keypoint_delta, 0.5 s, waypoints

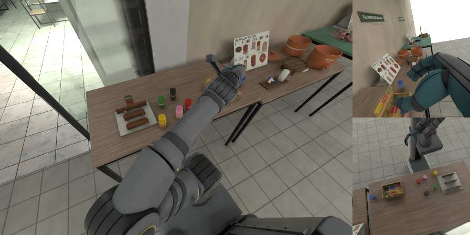R 185 290 433, -11 49 86, 97 -15 21, 44, tips 13 11 104, 18 68 105, 3 67 105. Base. Camera 703, 0 80 60, 100 0 0

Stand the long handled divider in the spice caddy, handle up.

R540504526437488468439511497t500500500i500500500m500500500
